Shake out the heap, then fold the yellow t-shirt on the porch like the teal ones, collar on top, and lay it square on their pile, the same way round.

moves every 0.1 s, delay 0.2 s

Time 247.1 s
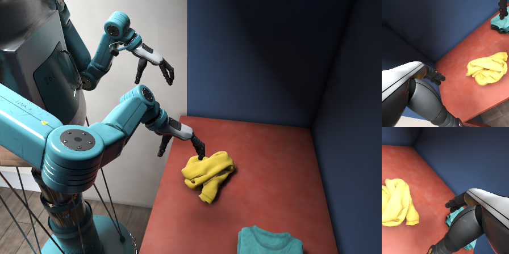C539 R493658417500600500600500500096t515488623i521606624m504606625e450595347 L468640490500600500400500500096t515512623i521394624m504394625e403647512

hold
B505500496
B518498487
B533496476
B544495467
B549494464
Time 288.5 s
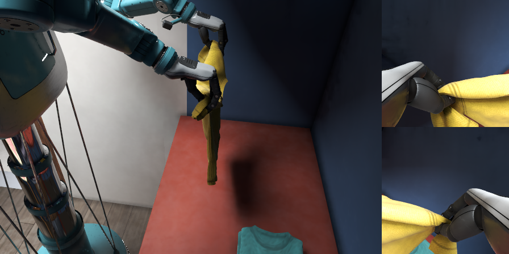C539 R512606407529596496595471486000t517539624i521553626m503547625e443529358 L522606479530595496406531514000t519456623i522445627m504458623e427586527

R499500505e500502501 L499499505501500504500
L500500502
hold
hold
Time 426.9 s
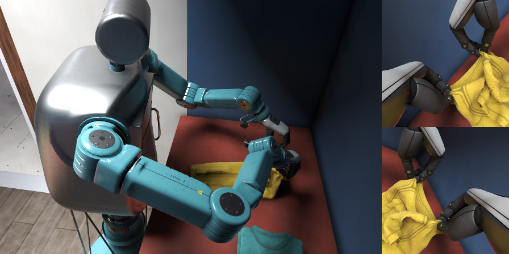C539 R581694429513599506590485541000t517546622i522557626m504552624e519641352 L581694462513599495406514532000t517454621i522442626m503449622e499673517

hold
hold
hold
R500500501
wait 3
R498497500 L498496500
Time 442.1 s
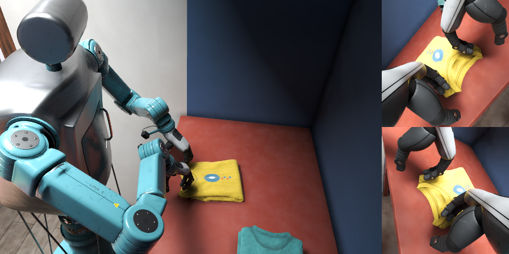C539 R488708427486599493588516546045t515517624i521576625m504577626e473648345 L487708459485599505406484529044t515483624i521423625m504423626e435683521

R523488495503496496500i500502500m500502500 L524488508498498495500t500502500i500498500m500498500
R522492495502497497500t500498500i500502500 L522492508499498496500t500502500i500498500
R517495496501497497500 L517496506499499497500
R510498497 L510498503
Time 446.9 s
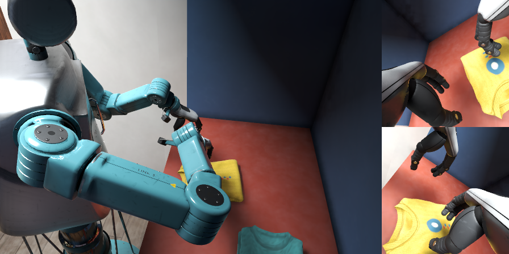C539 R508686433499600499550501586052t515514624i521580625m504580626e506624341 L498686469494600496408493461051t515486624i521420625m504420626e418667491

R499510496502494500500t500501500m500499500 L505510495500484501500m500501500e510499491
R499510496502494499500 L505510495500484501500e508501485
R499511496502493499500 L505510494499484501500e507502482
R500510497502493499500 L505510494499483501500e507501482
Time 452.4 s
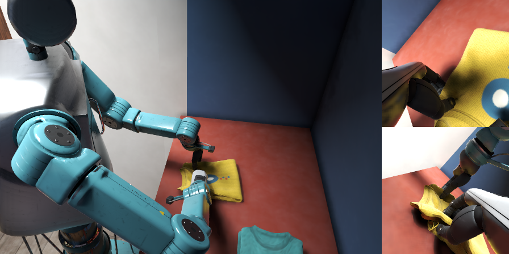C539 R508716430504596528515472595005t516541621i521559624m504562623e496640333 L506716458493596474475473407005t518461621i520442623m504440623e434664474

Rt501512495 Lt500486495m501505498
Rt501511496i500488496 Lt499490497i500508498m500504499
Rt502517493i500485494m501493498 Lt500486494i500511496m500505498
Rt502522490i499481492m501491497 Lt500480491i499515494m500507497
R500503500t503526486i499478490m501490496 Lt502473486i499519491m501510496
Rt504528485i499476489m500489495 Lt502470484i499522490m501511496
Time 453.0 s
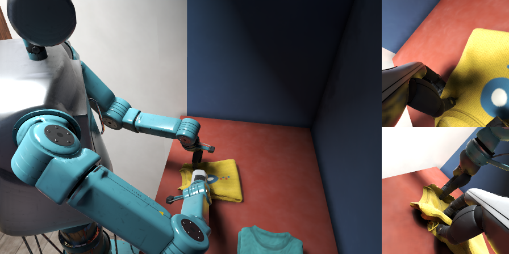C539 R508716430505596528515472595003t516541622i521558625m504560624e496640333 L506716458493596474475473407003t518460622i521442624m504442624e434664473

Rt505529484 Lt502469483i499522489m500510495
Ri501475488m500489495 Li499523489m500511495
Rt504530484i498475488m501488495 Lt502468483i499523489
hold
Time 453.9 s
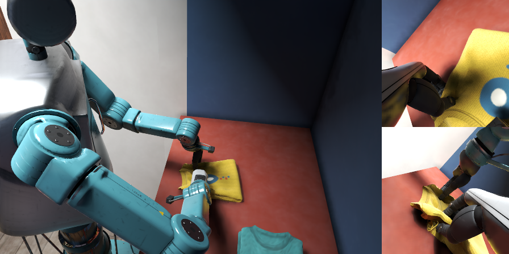C539 R508716430505596528515472595002t517542622i521557625m504558624e496640333 L506716458493596474475473407001t518460623i520443625m504445624e434664473

hold
Lt502466482
hold
Rt504531483
Lt502466481m502512494
hold
hold
Li498526487
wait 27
R500501499 L500499499
R500499499 L500497499
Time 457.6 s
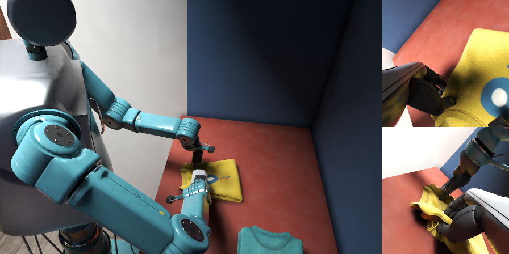C539 R508716430505596528515472595001t516541622i522557625m503558624e496640333 L506716458493596474475473407000t519460623i522443625m503446625e434664473

R501495499 L500494500
R501492499 L501491500m502512494
R502489500 L503488500
R503488500 L504487500
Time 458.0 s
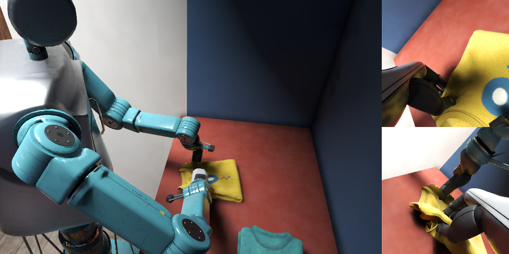C539 R509714430505596528515472595001t516541622i522557625m503558624e496639332 L505714457493596474475473407000t519460623i522443625m503446624e434664473

R504487500 L504487500t502465481
R505488500 L504489500
R504491500 L504491500
R503493501 L503493500
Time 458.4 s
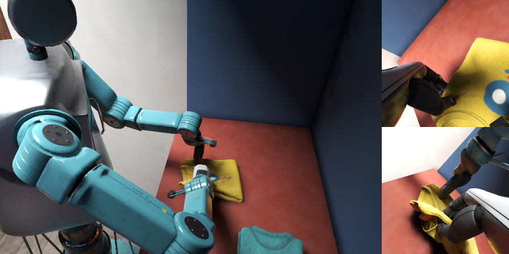C539 R510709430505596527515472595001t516541622i522557625m502558624e498636331 L507709458493596474475473407000t519460623i522443625m504446625e436663473

Lm501513494
hold
Lm501513493
Li497527487
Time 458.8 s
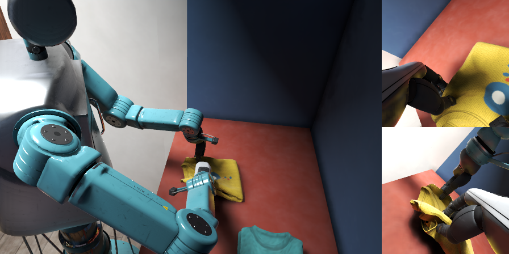C539 R511707430505596527515472595001t516541622i522557625m502558624e499633331 L508707458493596474475473407000t519460623i522443625m504446625e437662473

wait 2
Lt502464480
Li498527486m500513493
hold
R501497500 L502497500
R502494500499500501500 L503494500
R505490500 L505490500e508494505
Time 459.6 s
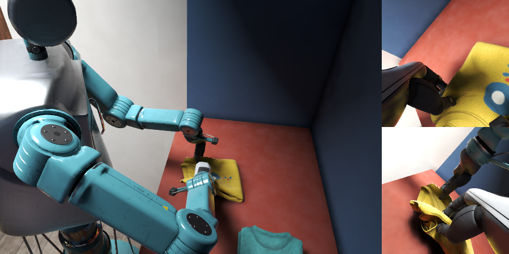C539 R511707430505596527515472595001t516541622i522557625m502558624e499633331 L508707458493596474475473407000t518460624i521443626m502447625e437662473

R507486500498500500500 L507487500501500500500e512491510
R507485500498501500500 L508485500e513490508
R507484500498501500500 L508484500501500500500
R507484500 L508483500501501499500
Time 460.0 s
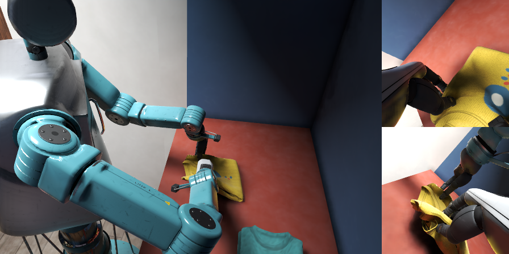C539 R512704430504596526515473595001t516541622i522557625m502558624e502629332 L510704457493596474475473407000t518460624i521443626m501447625e440660475

R507484501498500501500 L508484500501501499500
R506487501 L507486500501500500500e510491504
R505489501499500500500 L505490500501500500500e510490506
R503494500 L503494501e506494505
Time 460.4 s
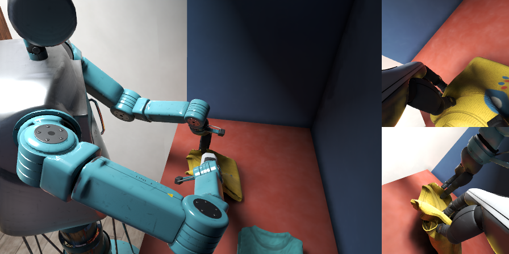C539 R515697430504597524516476596001t516541622i522557625m502558624e505622332 L513697458493597476474475407000t518460624i521443626m501447625e445657476

hold
hold
hold
hold
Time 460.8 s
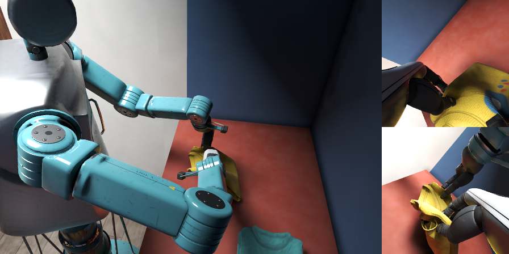C539 R517693430504597522516477596001t516541622i522557625m502558624e506619333 L515693458493597477474476407000t518460624i521443626m501447625e447654478

hold
R503496500499500500500 L503496499
R506491499499501500500 L507491499501501500500
R508485499498502500500 L511486499502502500500e512488501
R510482499497502501500 L513482498502502499500e515483504
R511480499497502501500 L513480498501502499500e516481505
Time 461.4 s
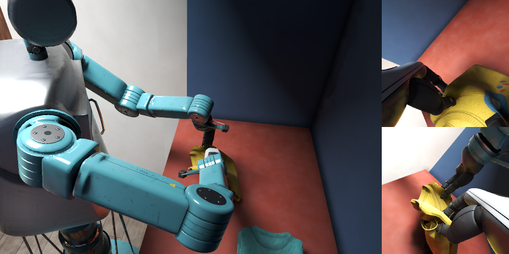C539 R518691430504598522517478596001t516541622i522557625m502558624e506617333 L516691458493597477474476407000t518460624i521443626m501447625e449653477

R512480498498502500500 L513479498501502500500e516479505
R510480498498502500500 L513480497502502500500e516479504
R510479498497502501500 L513479497502502499500e515479502
R510479497497502501500 L513479497502502499500e514478502
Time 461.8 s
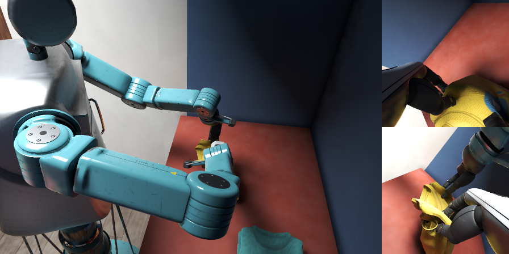C539 R522684430504598518519481596001t516541622i522557625m503558624e508608334 L521684457494598479471478407000t518460624i521443626m501447625e455645479

R510480497498502500500e501476503 L512479497501502499500e513478501
R507484497498502500500 L510483497501502499500e510482500
R505487499 L507488498e508486500
L503494499
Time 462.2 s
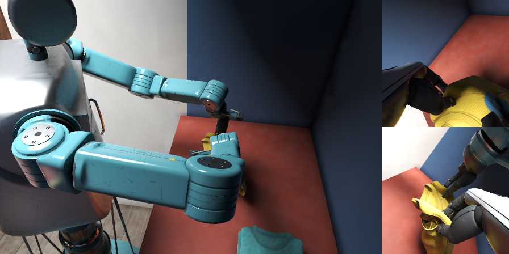C539 R527675428504599515523485596001t516541622i522557625m503557624e509598335 L527675456494598483468482407000t518460624i521443626m501447625e461636480

R501498500 L501498500
hold
hold
hold
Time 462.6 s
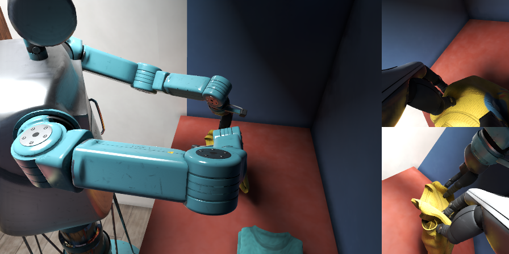C539 R528671428504599513524486596001t516541622i522557625m503557624e509594335 L529671455494598483467482407000t518460624i521443626m501447625e463632480

hold
hold
hold
hold
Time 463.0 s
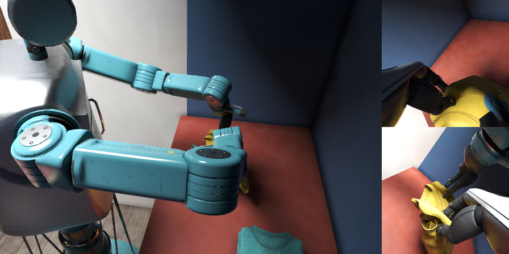C539 R529671428504599513524486596001t516541622i522557625m503557624e509594335 L529671455494598483467482407000t518460624i521443626m501447625e463632480

hold
R499499501500502501500 L502499502501503500500
R498498503500505500500 L504497504501505500500e502493506
R497496506500508500500 L506495505500508500500e503489511
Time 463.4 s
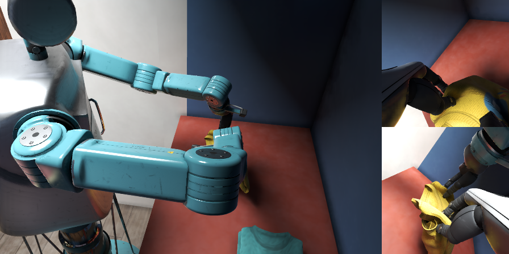C539 R529671428504599513524486596001t516541622i522557625m503557624e509594335 L529671455494598483467482407000t518460624i521443626m501447625e463632480

R497495508500511500500 L507494507500511500500e503487514
R497494509500512500500 L508494507500512500500e502487515
R497494510500512500500 L508494507500511500500e502489512
R497495510500511500500 L508495507499511500500
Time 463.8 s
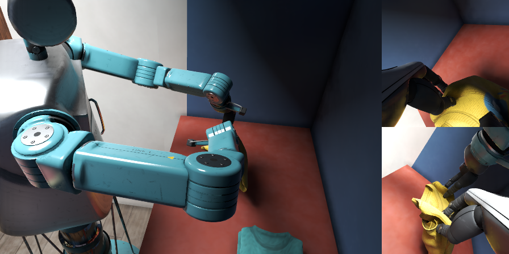C539 R528670430505599513534486593001t516541622i522557625m503557624e509598335 L531670457492599485456483412000t518460624i521443626m501447625e464628484

R497495510500511500500 L508495507499512500500
R497495510500512499500 L508495507500512500500
R497495510500512499500t505532482 L508495506500511500500
R497496510500511500500m502487494 L507496506500511500500
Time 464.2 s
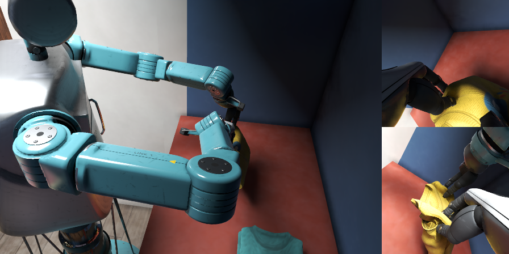C539 R527668434506599512548487587002t516541622i522557625m502558624e510602338 L534668460490598486444482419000t519460624i521443626m501447625e465625488

R497496511500511500500 L507496506500511499500
R497497511500512500500 L508497506500512499500
R497497511500512500500 L508497505500512500500
R497498511500511500500i497475487 L507497504500511500500
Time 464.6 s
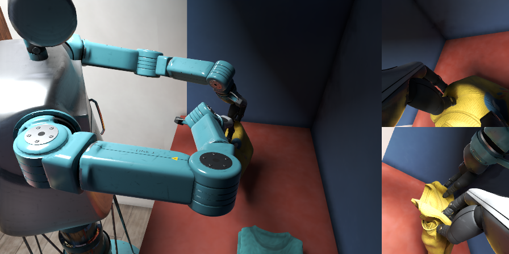C539 R525666439509599511564486576002t515541622i522556625m503558625e511604343 L538666463487598488429483431000t519460624i520443626m501448625e464623491

R498498512500511500500 L507497505500511500500
R498498512500511499500 L507498505500511499500
R498498512500512499500t506533482 L506499505500512499500
R498499512500512500500 L506499504500512500500t502464480
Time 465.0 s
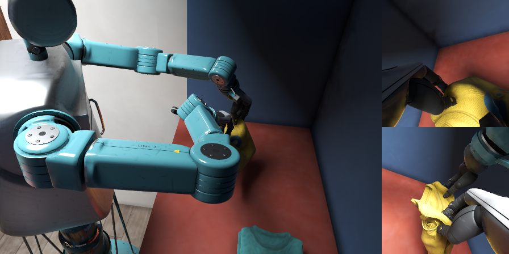C539 R524665443510599509574486565002t514541622i522556625m503558625e511606352 L540665465486598490420483443000t519460624i520443626m501448624e464622492

R498499512499511500500 L507498504499511500500
R498499512499511500500 L507498504499511500500
R499499512500511500500 L506499504500511500500
R499499510500509500500 L504500503500509500500
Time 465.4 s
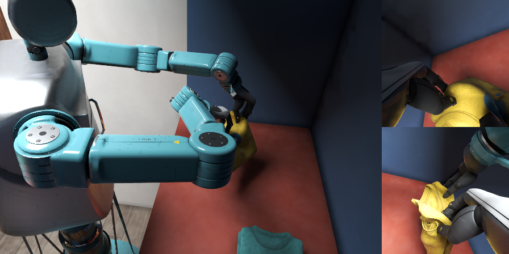C539 R524664449512599507586486550002t514541622i522556625m503558625e510607361 L544664467484598493410483460000t519460624i520443626m501448624e464621494

R499500507500507500500 L503500502500507499500
hold
R500500501 L500500500500501500500
Rt507533482
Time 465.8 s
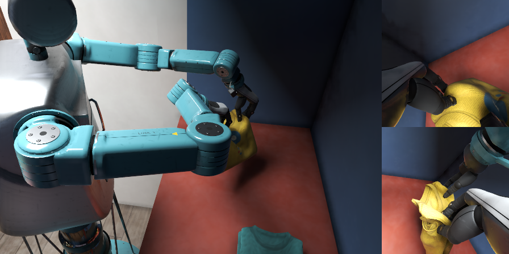C539 R523664453512599505592487538002t513541622i522555625m503558625e509608369 L546664468483598495405483472000t520459624i520443626m502448624e464620494

hold
hold
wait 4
B501500496
B502500488
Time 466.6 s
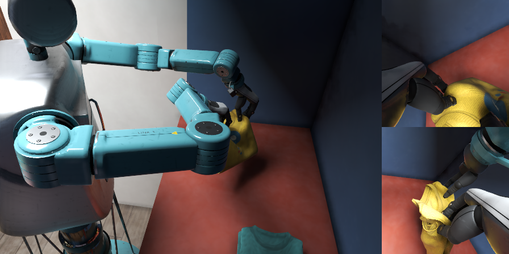C539 R523664453513599505592486537002t513541622i522555625m503558625e509608370 L546664468483598495405483473000t520459624i520443626m502448624e464620494

B504500477
Ri497475488 B507500466
B509499455
B510499446
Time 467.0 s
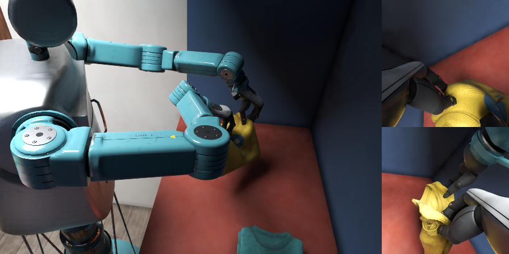C539 R527664447513599504594486532002t513541622i522555625m503558625e508608366 L550664462483599496404483478000t520459624i520443626m502448624e468620492

Rt507534482i497475487m502485493 B512499439
B513498433
B514498428
Rt508535481 B515498425
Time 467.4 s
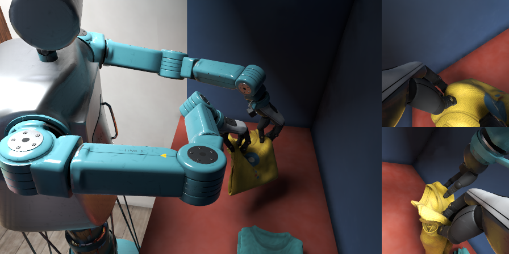C539 R537664426514599502598486515001t512540623i522554625m504559626e505608351 L562664436483598499402483495000t520459624i520443626m502448624e486620482

B515498424
B514498425
B513498428
B513499433
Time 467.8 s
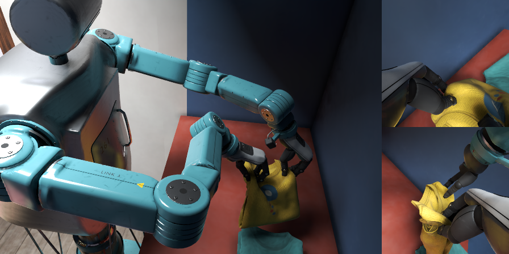C539 R545664396514599499599486492001t512540623i522554625m505559626e496608330 L571664400483598503403482518000t520459624i520443626m502448624e508620462

Rt508535481 B512499439
B510499446
Rm500484492 B509499455
B507499465
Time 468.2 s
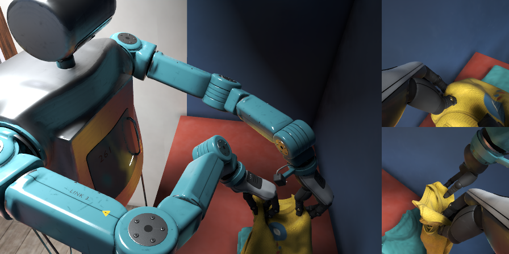C539 R545664371513599497596486474001t511540623i522553625m505559626e484608313 L572664370484598506408482535000t520459624i520443626m502449624e523620440

B504500476
B502500488
hold
hold
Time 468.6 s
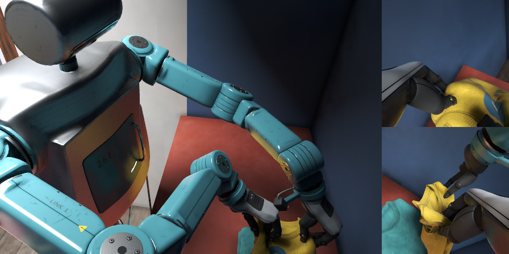C539 R543664356513599495592487463001t511540623i522553625m506559626e476608306 L570664351485598508413483546000t520459624i520443626m502449624e529620427

hold
hold
hold
hold
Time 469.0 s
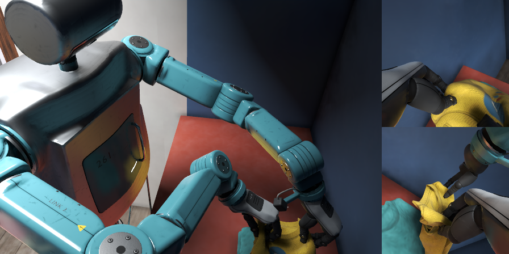C539 R543664356513599495592486463001t511540623i522553625m506559626e475608305 L570664351485598508413483546000t520459624i520443626m502449624e529620427

hold
hold
hold
hold
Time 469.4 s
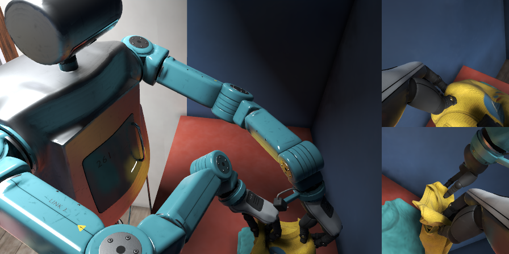C539 R543664356513599495592486463001t511540623i522553625m506559626e475608305 L570664351485598508413483546000t520459624i520443626m502449624e529620427

hold
hold
hold
hold
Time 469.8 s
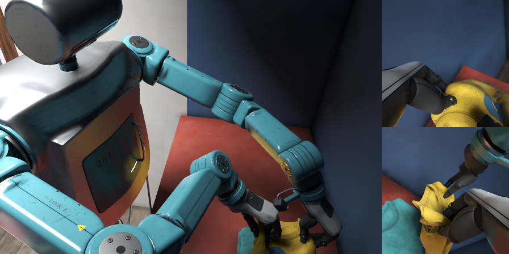C539 R543664356513599495592486463001t511540623i522553625m506559626e475608305 L570664351485598508413483546000t520459624i520443626m502449624e529620427

hold
hold
hold
hold
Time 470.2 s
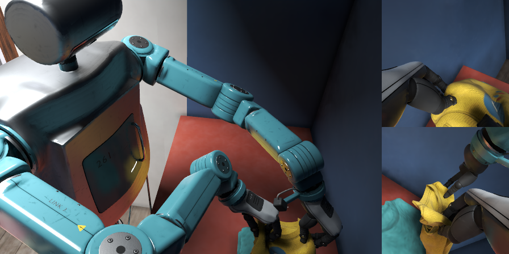C539 R543664356513599495592486463001t511540623i522553625m506559626e475608305 L570664351485598508413483546000t520459624i520443626m502449624e529620427

hold
hold
hold
hold
hold
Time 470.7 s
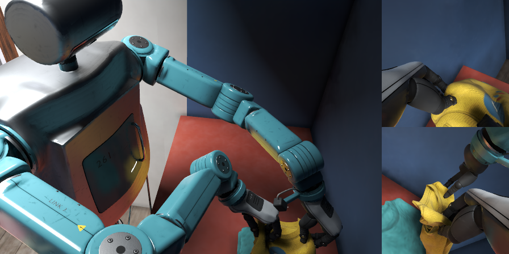C539 R543664356513599495592486463001t511540623i522553625m506559626e475608305 L570664351485598508413483546000t520459624i520443626m502449624e529620427

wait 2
R501503498 L501503497
R502507496500501500500 L501507495500501500500
R502512494500502500500 L502512493500502500500
R502516495500502500500 L502515492500502500500
R502517497500502500500 L502517495500502500500
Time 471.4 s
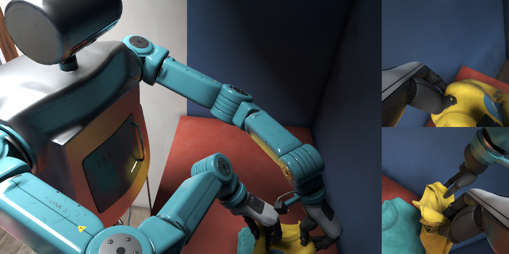C539 R544665355513599495592486463001t511540623i522553625m506559626e475608305 L570665350485598508413483547000t520459624i520443626m502449624e529620425

R501517500 L501517498
R501516503 L501516502
R501514507 L501514506
R501512512 L502512512
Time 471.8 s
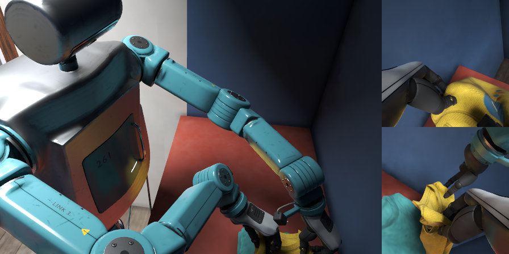C539 R544673353512599495591487460000t511541623i522553625m506559626e475612306 L571673348485598509415482549000t520459624i520443626m502449624e527622422

R502510515 L503510516
R502509516 L502510516
R502510515 L502510515
R502511514 L502511514
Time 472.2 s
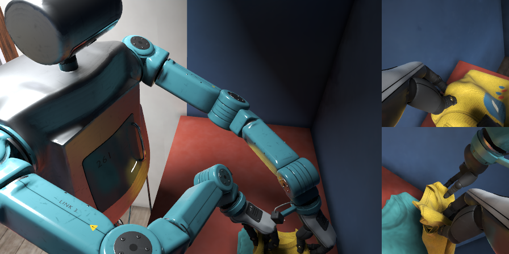C539 R545678359512599495591486460000t511541623i522553625m506559626e477615311 L572678353485598509415483549000t520459624i520443626m502449624e527626427

R502512514 L502512514
R501512513 L502512513
R501512512 L502512513500499500500
R502513512500499499500 L502513512
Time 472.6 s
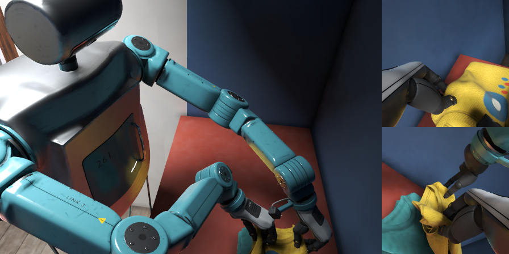C539 R546682364512599494591486460000t511541623i522553625m506559626e479619317 L573682359485598509415483549000t520459624i520443626m502449624e528629433

R502514511 L502514512
R501514511500499500500e499515512 L502514511
R501514511e496521511 L502514511
R501515510e494522511 L501515510500499500500
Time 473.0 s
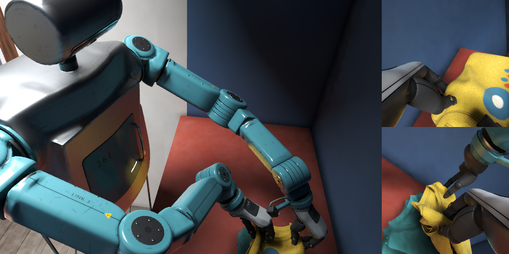C539 R547689370513599494591486461000t511541623i522553625m506559626e480622322 L573689365485598508414483548000t520459624i520443626m502449624e528632438

R501514508e494520511 L501514509
R501512507e496514510 L501512507
R500509505 L501510505
R501505502 L501505502
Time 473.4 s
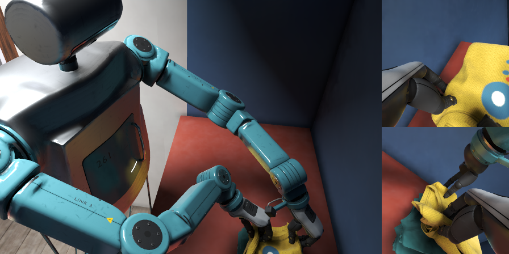C539 R547695374513599495591486461000t511541623i522553625m506559626e477631327 L574695369485598508414483547000t520459624i520443626m502449624e527635441

R500502501
hold
hold
L500500500
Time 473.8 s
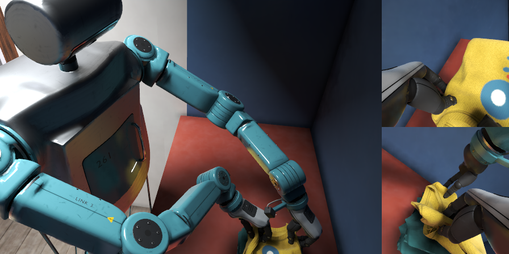C539 R547697374513599495591486461000t511541623i522553625m506559626e477633329 L574697370485598508414483547000t520459624i520443626m502449624e526636442

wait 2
R501504501 L501504501
R502508502 L502508502
R502510502 L502510502
R501509501 L501509502
R501508501 L501508501
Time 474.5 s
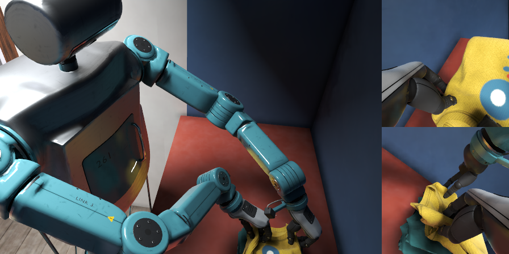C539 R548698375513599495591486461000t511541623i522553625m506559626e477633330 L574698370485598508414483547000t520459624i520443626m502449624e526637441

R501508501 L501507500
hold
R500507500
hold
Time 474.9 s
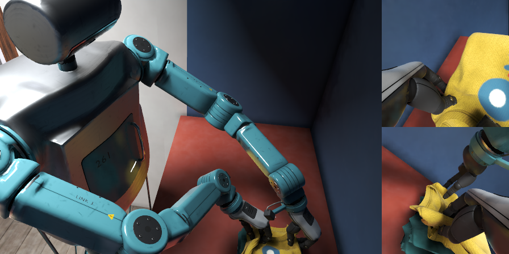C539 R548700375513599494591485461000t511541623i522553625m506559626e477634332 L575700370485599508414483548000t520459624i520443626m502449624e525637441

hold
hold
hold
hold
hold
hold
hold
L500505501
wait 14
R500504500t508532484i497479489m499485493 L501503500t500467483i499526488m503510495
R500501500t506518493i498489495m498491496 L501501500t497481492i500516494m503504498
R499502501500500500500t505501500i499501499m498497498 L502501500t495499499i500503498m502496500
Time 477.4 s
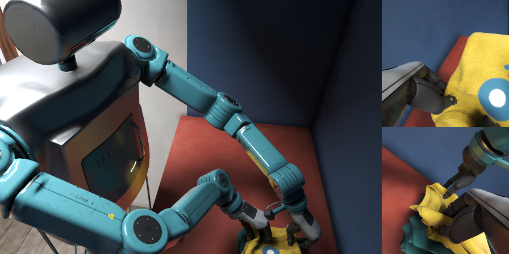C539 R548700375514599494591485461000t511541623i522553625m506559626e477634332 L575700370485599508414483548000t520459624i520443626m502449624e525638441

R497503501499500498500t504495501i499505500m499499499e496507500 L502502499t495503500i500500499m501495500
R496503501499500498500t505491501i500508500m500503499e497505499 L502503499t494508500i499495499m501491500
R496503500499500498500t504493502m500502500e500500499 L503502499501500501500t494505501i500498500m501495501
R497503501499500498500t503490501i500509501m500505500e501496500 L503502499t495509500i500493499m500492500
